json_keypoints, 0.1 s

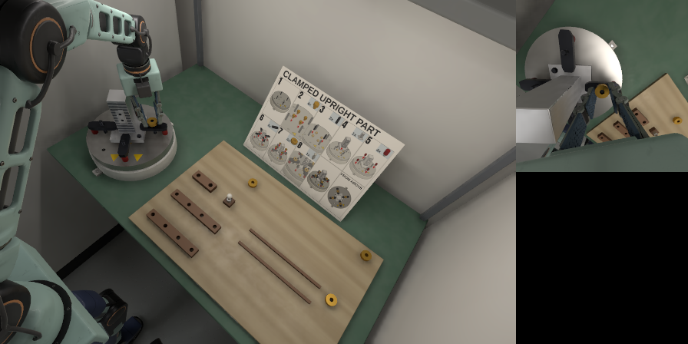R 520 288 142, 1 0 -100, 89 -46 0, 29. Base. Camera 203 -291 821, 48 27 -83, 64 -76 12
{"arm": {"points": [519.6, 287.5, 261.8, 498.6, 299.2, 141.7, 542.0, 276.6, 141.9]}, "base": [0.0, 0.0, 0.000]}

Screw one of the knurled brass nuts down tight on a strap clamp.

{"arm": {"points": [518.9, 287.7, 260.8, 513.2, 295.8, 140.7, 525.3, 279.8, 140.8]}}
